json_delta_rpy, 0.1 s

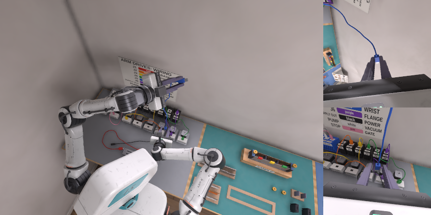R 524 -15 171, 82 11 -57, 13 -99 0, 38. L 517 -55 702, 82 -46 -34, 54 44 72, 17. Base. Camera 54 -135 1274, 48 16 -86, 35 -93 3

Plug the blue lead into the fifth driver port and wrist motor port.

{"right": {"grip": 0.00}, "left": {"grip": 0.00}}
